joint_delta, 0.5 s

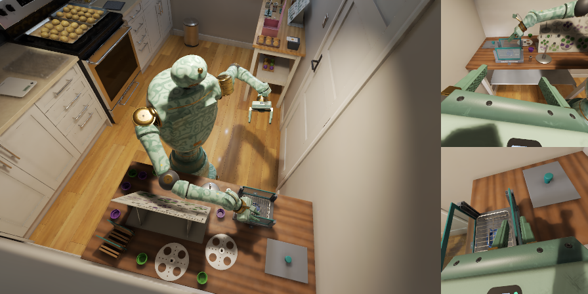R joints 78 13 -82 58 -123 38 -4, 704 0 114, 58 50 -64, 66 -75 1, 24. L joints 123 135 -115 140 140 -56 124, 312 336 259, 66 -66 -34, -75 -61 -27, 110. Torso joints 330. Base. Camera 776 -384 1164, -41 38 -83, 60 80 7

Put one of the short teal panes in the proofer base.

R522514501529495526510501 B500500500
